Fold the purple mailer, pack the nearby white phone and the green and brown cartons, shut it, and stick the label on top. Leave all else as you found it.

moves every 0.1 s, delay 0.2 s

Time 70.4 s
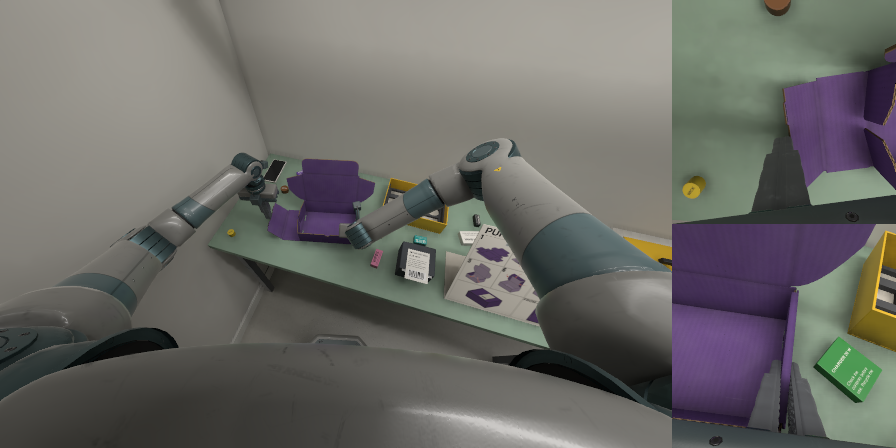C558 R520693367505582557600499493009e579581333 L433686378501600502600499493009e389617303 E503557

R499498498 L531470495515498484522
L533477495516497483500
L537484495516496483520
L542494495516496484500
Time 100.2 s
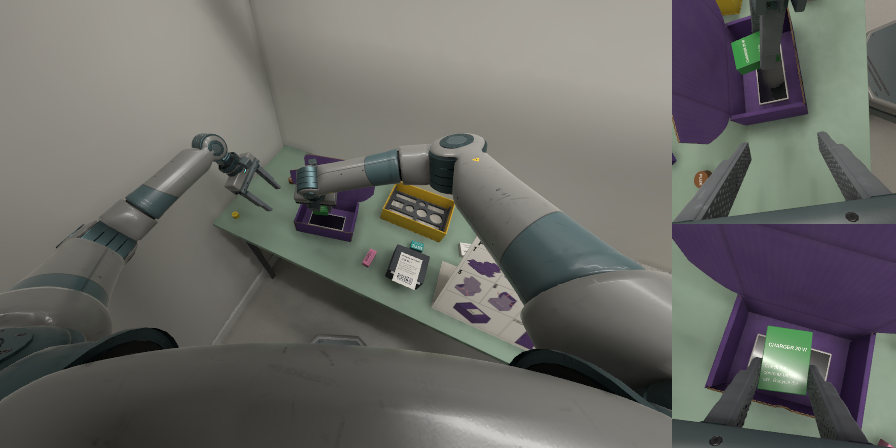C558 R483672376506593536599499487055e561579335 L442661380545589506478517404084e375606299 E503557

hold
hold
R501499499501500500500
hold
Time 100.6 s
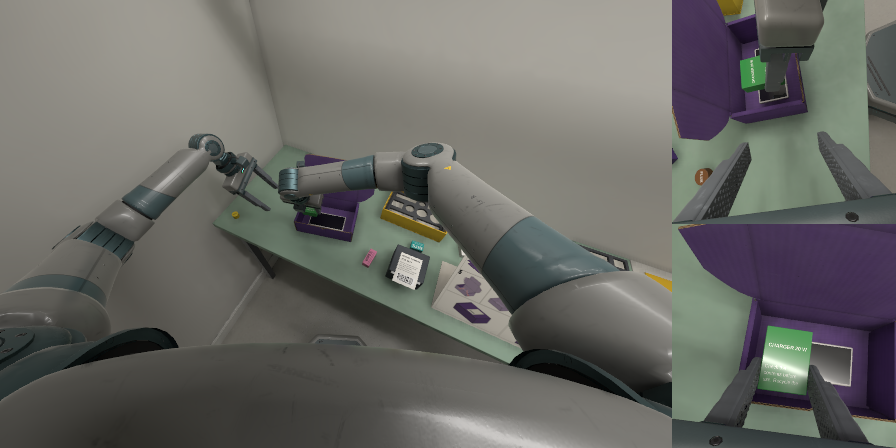C558 R475675377509593536597500478055e548583333 L441661380545589506478518404084e374606298 E503557

hold
hold
hold
hold
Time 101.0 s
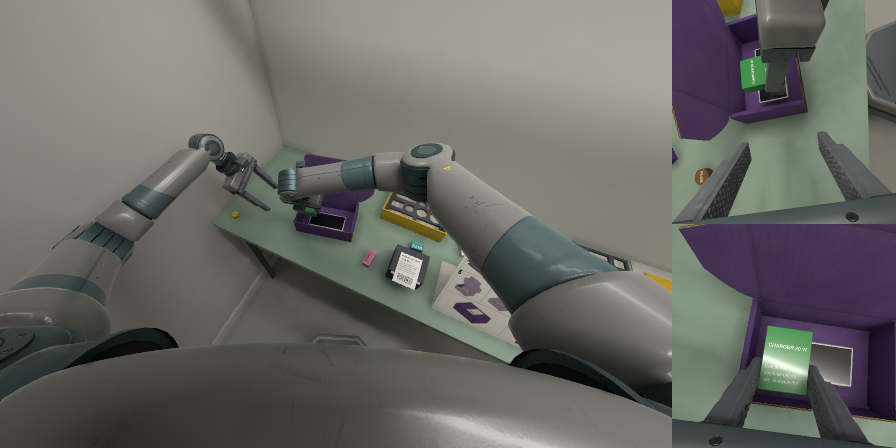C558 R475675377509593536597500478055e547583333 L441661380545589506478518404084e374606298 E503557

R503498499 L503498499
L503498499
hold
hold
hold
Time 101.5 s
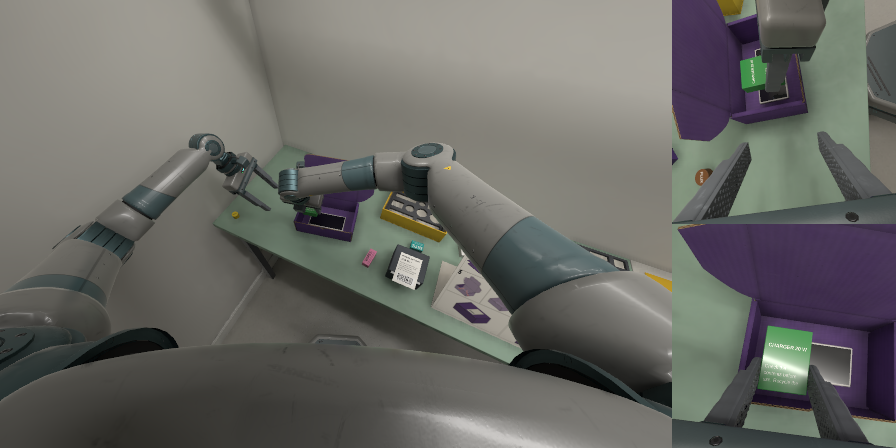C558 R476675377509593537597500478055e548583333 L441661380545589506478518404084e374606299 E503557

R503516502
R504534504
R505548506
R504549506
R504540504
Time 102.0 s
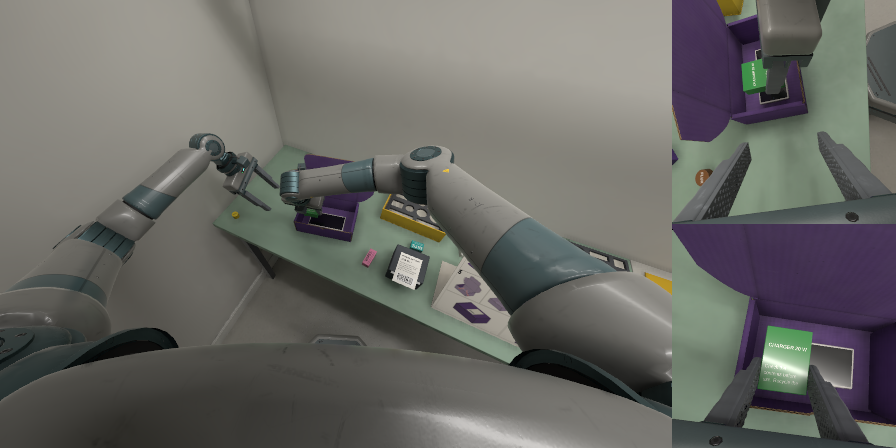C558 R476680378509593536597500478055e547585332 L442661380545589506478518404084e374606299 E503557

R503527501
R502513499
R501505498500500501510
hold
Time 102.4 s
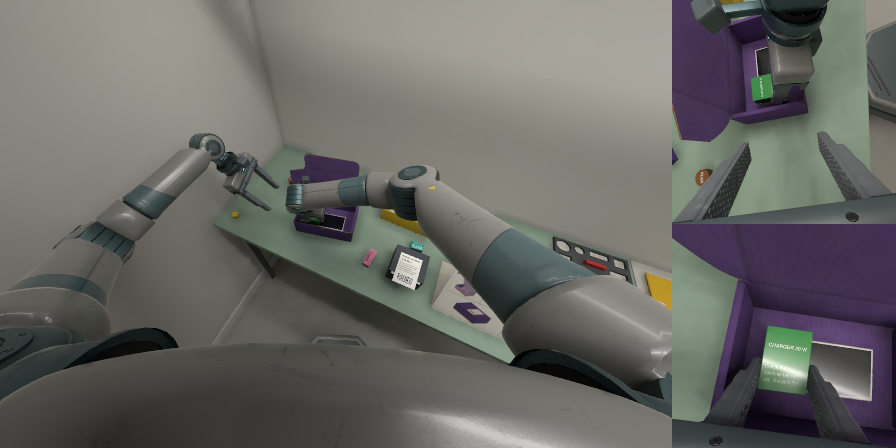C558 R477694379509593536597499478055e543594328 L442661380545589506478518404084e374606298 E503557

hold
hold
R501496499
R501481498
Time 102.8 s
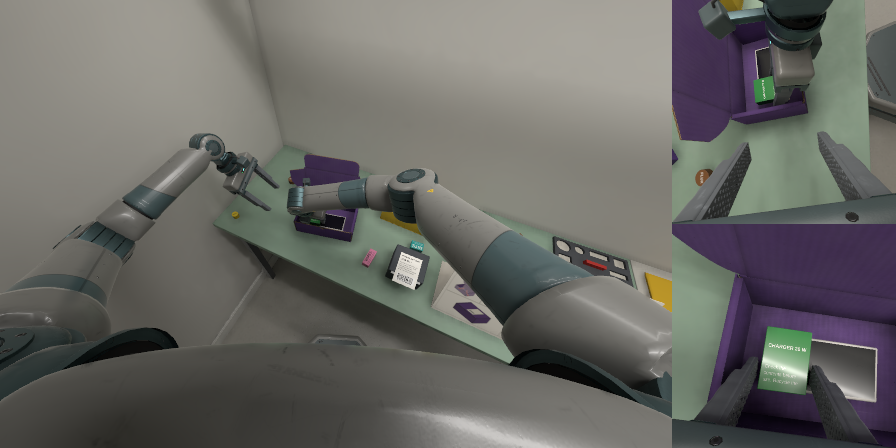C558 R477696379508593536597500478065e543595327 L442661380545589506478518404084e374606299 E503557

R500464497
R500452497
R502449495
R510452490
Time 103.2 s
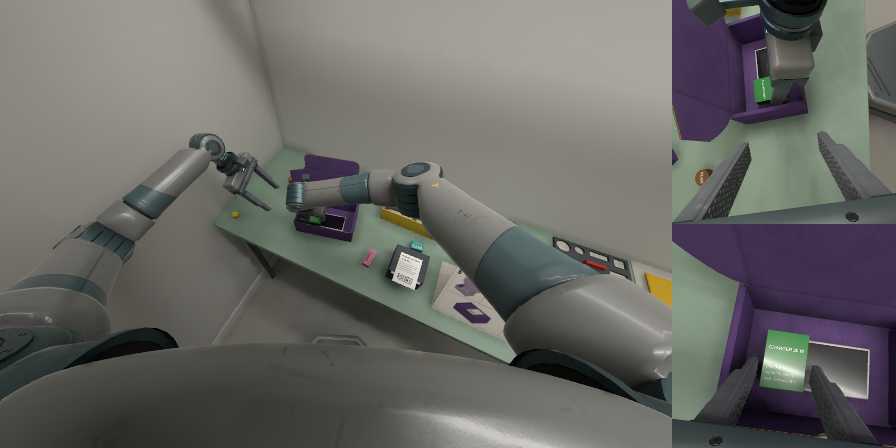C558 R477689379508593536597500478065e545592329 L442661380545589506478518404084e374606299 E503557

R519458483500500500504e530479510
R527463478
R531465476500500500509
R531464476
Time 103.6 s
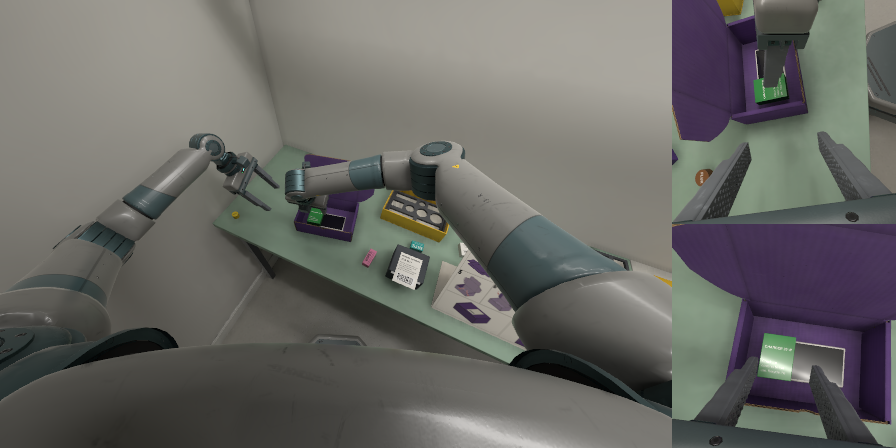C558 R481674375508593537597500478065e552582333 L442661380545589506478518404084e374606299 E503557

R530467477
R521476484
hold
R504495496
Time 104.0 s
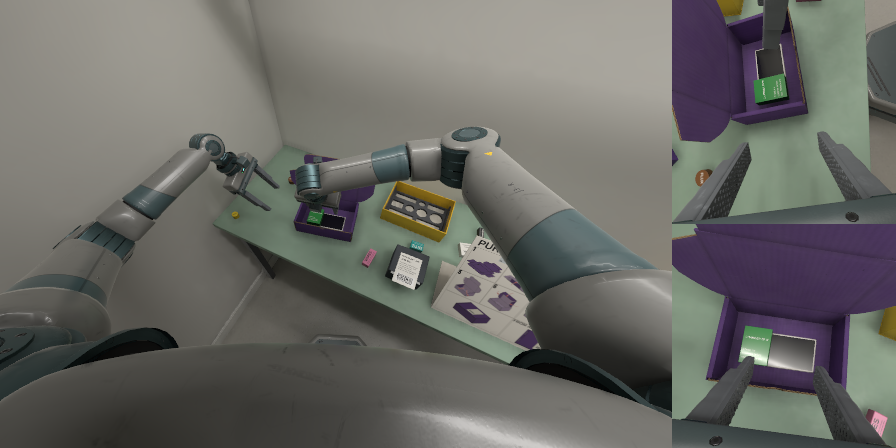C558 R490662368508593537598501478074e565576336 L441661380545589506478518404084e374606299 E503557

hold
hold
hold
hold
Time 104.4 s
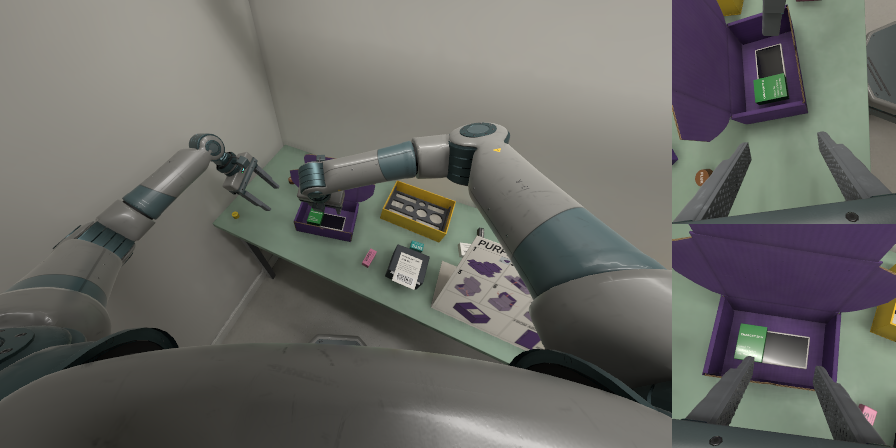C558 R492660367508593537597500478074e568574336 L441661380545589506478518404084e374606299 E503557

hold
hold
hold
R500500499
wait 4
R501500498500501500500
R502502496498502502500
R503505493496504504500
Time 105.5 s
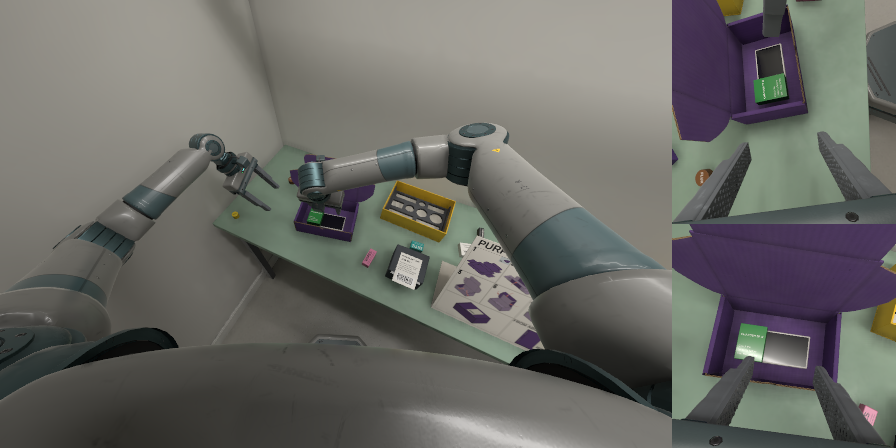C558 R492661367508593536597500478074e567574336 L441661380545589506478518404084e374606299 E503557

R505507490494507507500e512504498
R507510487492511509500e516505497
R508512484490514511500e521506496
R508514480487517514500e526509494
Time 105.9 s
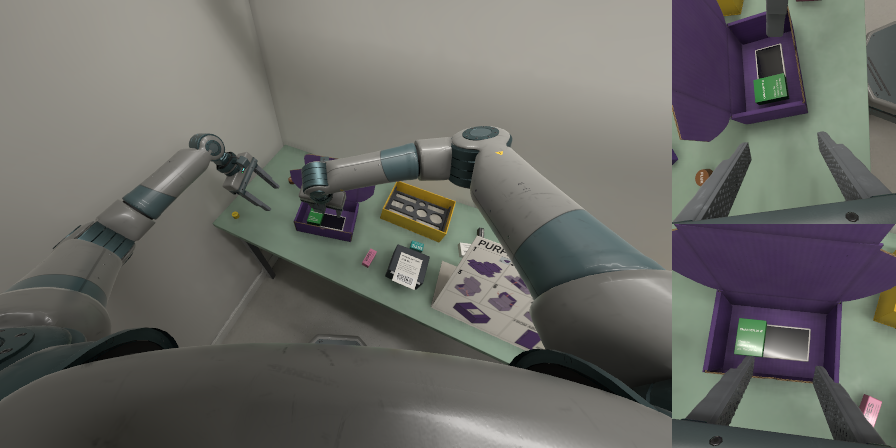C558 R492663365505595532596504472074e570575336 L441661380545589506478518404084e374606299 E503557

R508514477485520517500e531511492
R507512475482524519500e535511490
R507509474480528521500e540513487
R507505475479532522500e543513484
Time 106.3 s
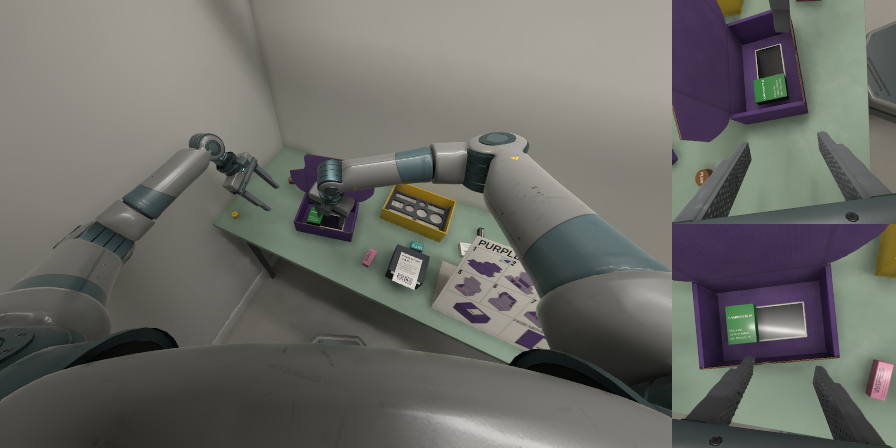C558 R495668359495598517587513452074e578577334 L441661380545589506478518404084e374606299 E503557

R506501476477535523500e547514481
R506495480475539524500e549513478
R507490486474542526500e551513474
R509483494473546526500e554512470
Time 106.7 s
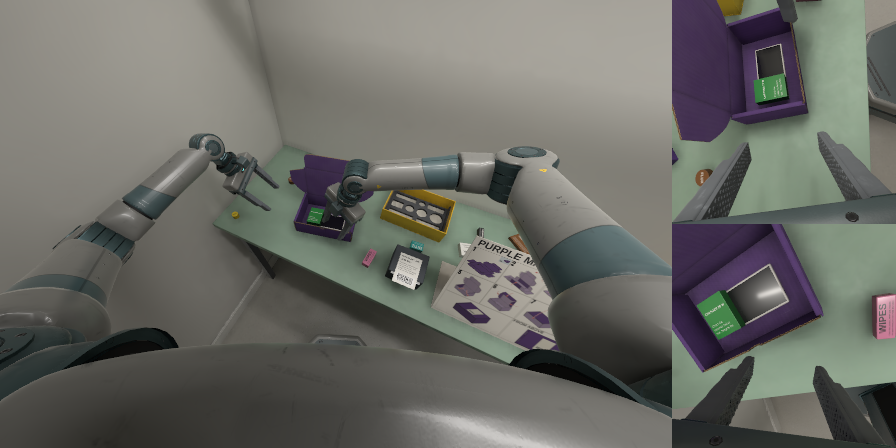C558 R496669351472596498558515420074e592581329 L441661380545589506478518404084e374606299 E503557

R513477502471548527500e555510466
R519472511470551527500e555509463
R527468522469553528500e555507459
R537465532469555528500e555505455
